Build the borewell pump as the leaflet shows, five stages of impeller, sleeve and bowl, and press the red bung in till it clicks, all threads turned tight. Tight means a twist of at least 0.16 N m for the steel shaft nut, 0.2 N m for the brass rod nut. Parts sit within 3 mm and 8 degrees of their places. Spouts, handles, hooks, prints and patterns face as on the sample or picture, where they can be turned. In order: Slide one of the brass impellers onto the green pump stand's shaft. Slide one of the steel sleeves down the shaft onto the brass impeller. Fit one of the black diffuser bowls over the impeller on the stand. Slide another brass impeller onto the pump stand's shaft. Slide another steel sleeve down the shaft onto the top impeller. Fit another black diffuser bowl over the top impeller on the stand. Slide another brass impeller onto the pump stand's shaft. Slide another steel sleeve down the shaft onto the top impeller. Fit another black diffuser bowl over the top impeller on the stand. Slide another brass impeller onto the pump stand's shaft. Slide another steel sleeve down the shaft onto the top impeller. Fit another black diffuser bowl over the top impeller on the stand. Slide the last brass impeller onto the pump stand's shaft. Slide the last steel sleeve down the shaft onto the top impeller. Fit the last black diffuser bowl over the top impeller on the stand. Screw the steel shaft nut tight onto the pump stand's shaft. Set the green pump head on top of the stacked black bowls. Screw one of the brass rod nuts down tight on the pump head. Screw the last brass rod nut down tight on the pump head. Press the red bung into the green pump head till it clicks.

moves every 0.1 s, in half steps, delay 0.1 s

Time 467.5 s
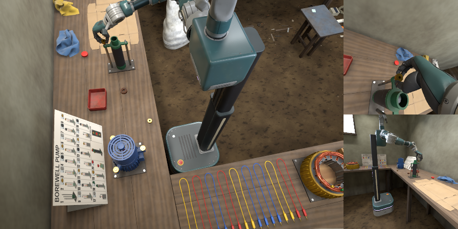C565 R416752479500600500404500528016t515531624i524562626m507562625r490543556l478542551e515694510

R503502498
hold
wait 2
R503502498
R503506498
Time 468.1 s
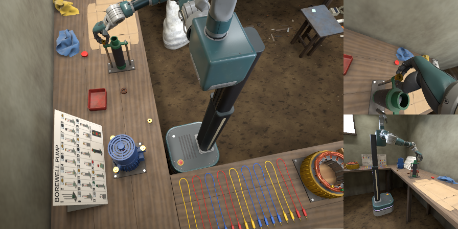C565 R416753479500600500404500528016t515531624i524562626m507562625r490543556l478542551e515694510

R503510498
R503512498
R503512498t503521493m499489495
R502508496
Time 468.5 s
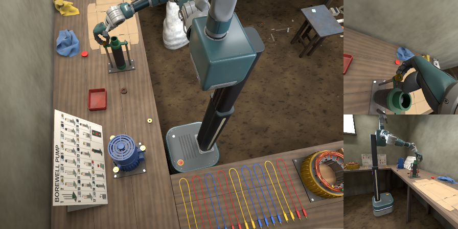C565 R416755479500600500404500528016t515531624i524562626m506562625r490543556l478542551e515696509

R503506498
R503506498
hold
hold
R503504498499540498500
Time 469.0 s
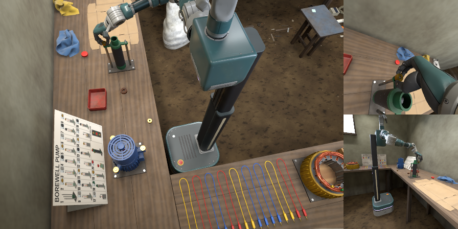C565 R416755479499600500404499528016t516531624i524562626m506562625r490543556l478542551e515696509

R503504498499582498500
R502502496502602499500
R502500496502604499500
R503498498502604499500
